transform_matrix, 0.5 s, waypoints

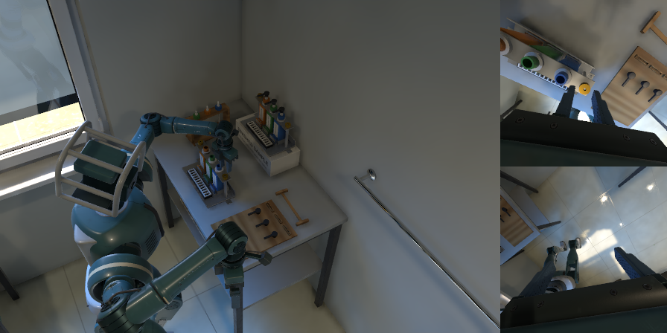R 362 -317 517, 0 0 -100, 0 -100 0, 110. L 413 426 191, 0 1 -100, 61 -79 0, 32. Base. Camera 304 -965 1640, 11 69 -72, 99 -14 1
right matrix: 1.000 0.000 0.000 0.362 0.000 -1.000 0.001 -0.317 0.000 -0.001 -1.000 0.517; gripper: 0.110
left matrix: 0.792 0.610 0.003 0.413 0.610 -0.792 0.007 0.426 0.007 -0.004 -1.000 0.191; gripper: 0.032
base: 0.000 0.000 0.000

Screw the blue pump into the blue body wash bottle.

right matrix: 1.000 0.000 0.000 0.362 0.000 -1.000 0.000 -0.317 0.000 0.000 -1.000 0.518
left matrix: 0.791 0.612 0.003 0.413 0.612 -0.791 0.006 0.426 0.006 -0.003 -1.000 0.190
base: -0.012 0.062 -0.069
